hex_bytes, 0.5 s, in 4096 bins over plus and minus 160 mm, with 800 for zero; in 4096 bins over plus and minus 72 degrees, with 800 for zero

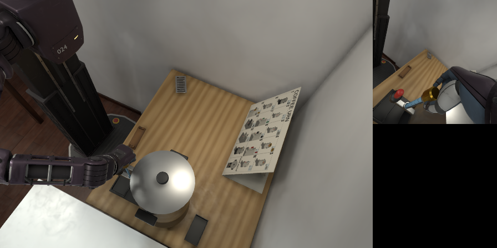R -165 819 289, 0 100 -1, 46 1 89, 22, tips 13 15 105, 12 63 105, 5 36 62, -8 34 55, -18 33 49. Base. Camera 1152, 4 88 47, 100 -5 0

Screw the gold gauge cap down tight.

8097FF7FC7EF7F831DBAD800800800800800800800800800800800800800800800800800800
